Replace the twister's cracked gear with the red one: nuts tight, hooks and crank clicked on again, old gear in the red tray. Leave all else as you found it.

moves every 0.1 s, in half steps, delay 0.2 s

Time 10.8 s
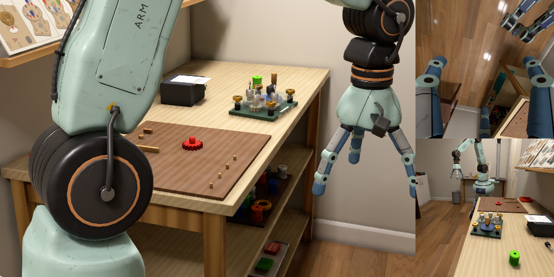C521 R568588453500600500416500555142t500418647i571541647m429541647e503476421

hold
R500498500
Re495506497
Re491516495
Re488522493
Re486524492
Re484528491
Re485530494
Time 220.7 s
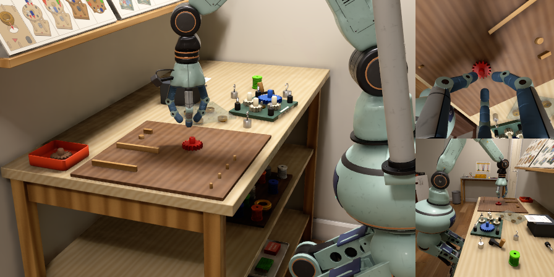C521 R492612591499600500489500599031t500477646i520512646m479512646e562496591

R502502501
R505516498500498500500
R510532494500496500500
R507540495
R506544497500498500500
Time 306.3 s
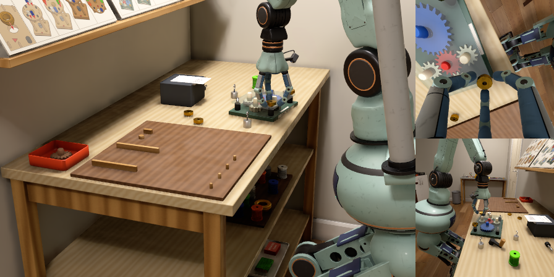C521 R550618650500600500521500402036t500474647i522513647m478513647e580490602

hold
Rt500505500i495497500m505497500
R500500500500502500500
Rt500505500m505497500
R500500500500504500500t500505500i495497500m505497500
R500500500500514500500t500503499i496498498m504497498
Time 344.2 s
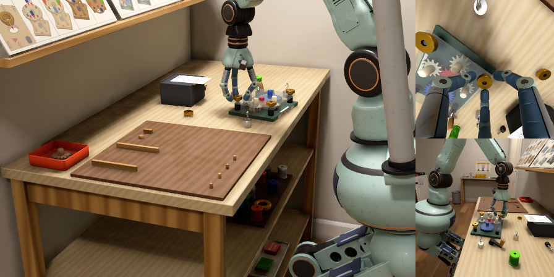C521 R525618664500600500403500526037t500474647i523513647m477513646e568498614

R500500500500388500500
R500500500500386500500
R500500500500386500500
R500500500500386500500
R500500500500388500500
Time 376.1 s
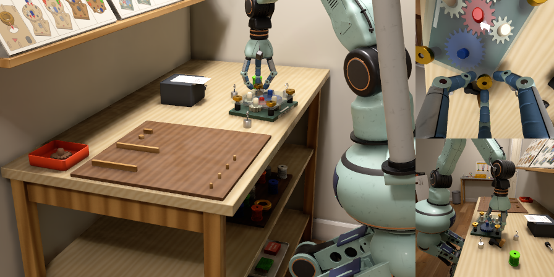C521 R543618695500600500410500544036t500474646i523513647m477513647e571505631

R500500500500390500500
R500500500500388500500
R500500500500386500500
R500500500500386500500
R500500500500386500500
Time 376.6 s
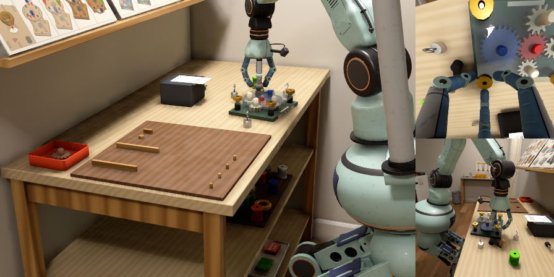C521 R543618695500600500418500443036t500474646i523513647m477513647e571505631

R500500500500386500500
R500500500500396500500
R500500500500436500500
hold
hold
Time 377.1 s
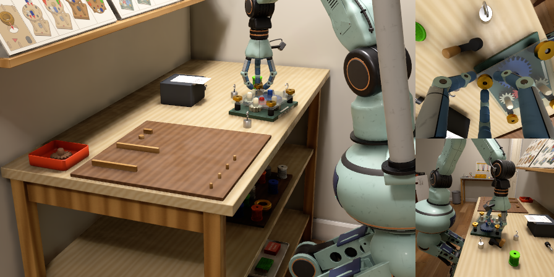C521 R543618695500600500505500400036t500474646i523513647m477513647e571505631

R500500500500500500500
hold
Rt500505500i496497500m504498500
hold
R500500500500502500500t500505500i496498500m504498500
R500500500500504500500t500505500i495498500m504498500
R500500500500504500500t500500501i499500500m504498500
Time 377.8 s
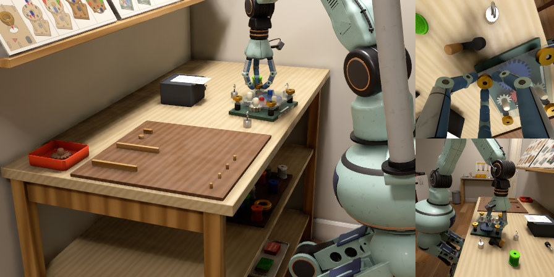C521 R543618695500600500509500400029t500478646i520511647m480511647e571505631

R500500500500512500500t500501499i498499499m501499499
R500500500500528500500t500505497i493496496m506496496
R500500500500562500500t500510496i487493494m510493495
R500500500501596498500t500508497i489495495m509494496
R500500500501612498500t500508497i489495495m509494496
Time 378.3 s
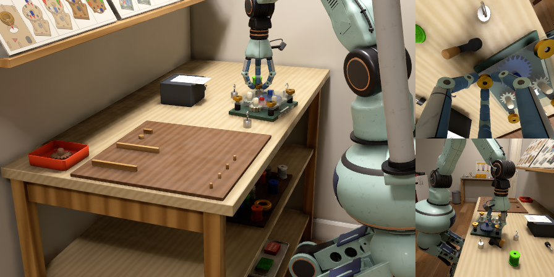C521 R543618695500600500491500400026t500479646i519510647m482511646e571505631

R498500499500612500500t500509496i488494494m511493495
R500500500502612501500t500510496i486493494m512493494
R500500500500614500500t500511495i486493493
R498498499500612500500m512492494
R500498500500612500500
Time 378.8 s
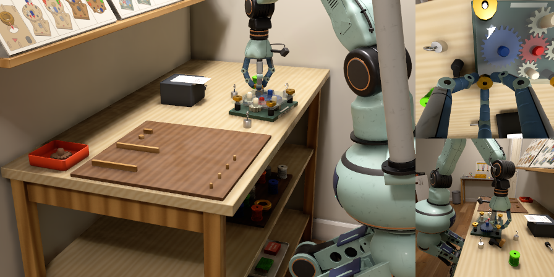C521 R543618695500600500409500458024t500480646i518510646m483510646e571505630

R500500500500614500500
R498500499500612500500
R498498499502612501500
R500498500502614501500
R500498500500612500500
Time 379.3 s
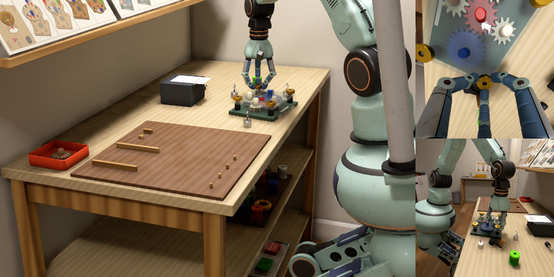C521 R543618695500600500420500560024t500480646i517510646m482509646e571505631

R500498500500612500500i488492494m514493493
R500498500500614500500
R500498500502612501500
R500498500502614501500
R498498499500614500500
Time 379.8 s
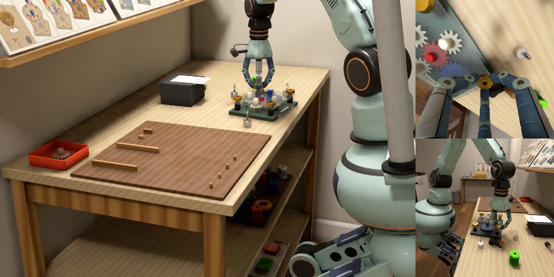C521 R543618695500600500515500599024t500480646i518510646m483510646e571505631

R499498502500610500500
R499498502502612501500
R500498500502614501500
R500498500500614500500
R500498500500614500500
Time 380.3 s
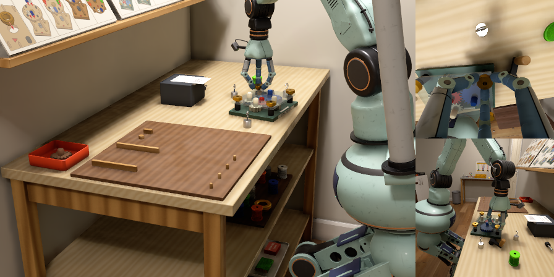C521 R543618695500600500594500534024t500480646i518510646m483510646e571505631

R500498500500612500500
R500498500500612500500
R500498500500606500500
R500498500500564500500
R500498500500522500500m512491494
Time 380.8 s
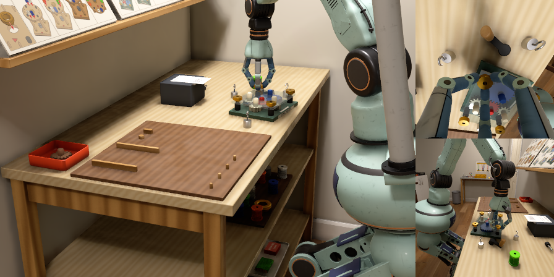C521 R543618695500600500575500434024t500480646i518510646m483510646e571505631

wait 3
Rt500507497i491495496m508494496
hold
R500496500
hold
hold
Rt500506498i492496497m507495497
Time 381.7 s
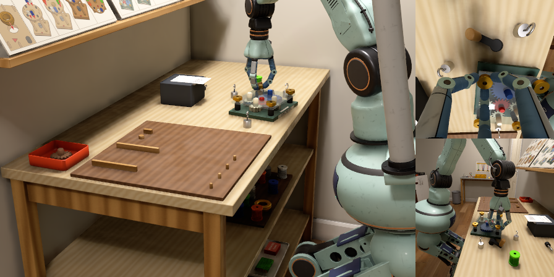C521 R543618695500600500561500421025t500480646i518510647m482510646e571505631

R500496500500496500500t500502499i497498499m502498499
R500496500500486500500t500499500i501500500m499501500
R500498500500470500500t500497500i503501500m497502500
R498498499500436500500t500496500i504502500m497502500
R500500500500404500500t500496500
R500500500500392500500m498501500
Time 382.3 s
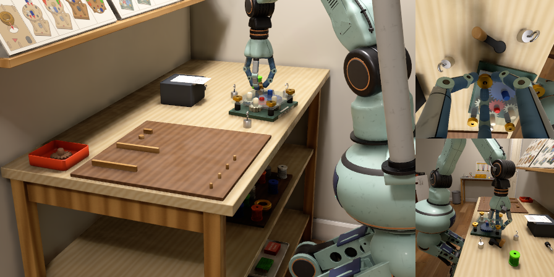C521 R543618695500600500575500434030t500477646i520511647m480511647e571505631

R500502500500388500500
R500500500500388500500m499501500
R500500500500386500500
R500500500500388500500
R500500500500388500500
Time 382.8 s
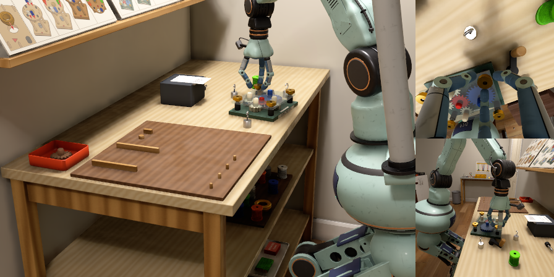C521 R543618695500600500595500531036t500474646i523513647m478513647e571505630

R500500500500388500500t500499500
R500500500498388499500
R500500500498390499500
R500500500500388500500
R500500500500388500500
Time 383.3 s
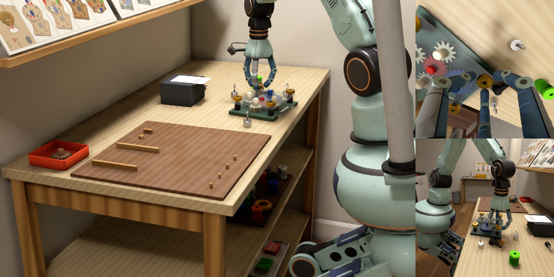C521 R543618695500600500517500599036t500473646i523513647m477513647e571505630

R500500500500386500500
R500500500498386499500
R500500500498386499500
R500500500500388500500
R500500500500386500500
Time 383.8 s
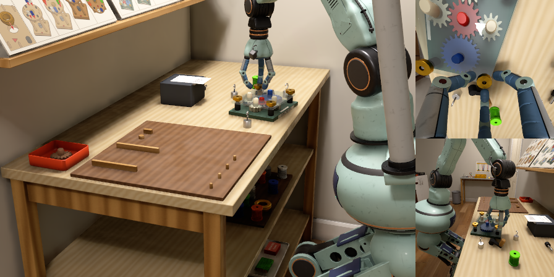C521 R543618695500600500422500563037t500473647i523513647m477513647e571505630

R500500500500388500500
R500500500500388500500
R500500500500390500500
R500500500500386500500
R500500500500388500500
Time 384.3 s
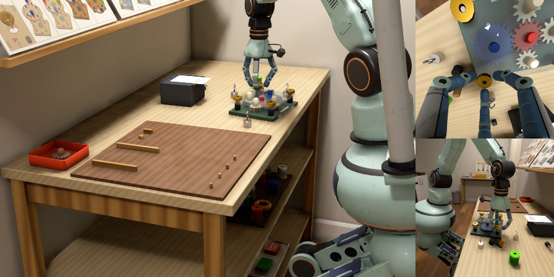C521 R543618695500600500408500461037t500473647i523513647m477513647e571505630

R500500500500388500500
R500500500500390500500
R500500500500396500500
R500500500501436498500
R500500500501478498500
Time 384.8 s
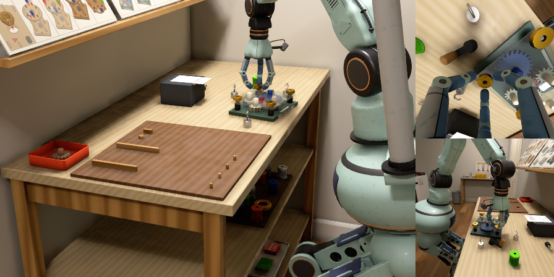C521 R543618695499600500490500400037t500473647i523513647m477513647e571505630

hold
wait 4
R500502500
hold
hold
hold
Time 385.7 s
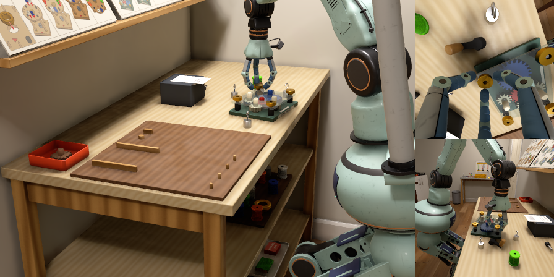C521 R543618695500600500509500400037t500473647i523513647m477513647e571505630

Rt500505500i495497500m505497500
R500500500500502500500
Rt500505500i494497500m505497500
R500500500500504500500t500505500i498500499m505497499
R500500500500514500500t500505500i499500499m501500499
R500500500500528500500t500503499i493497497m505497498
R500500500500562500500t500506497i487493495m510494496
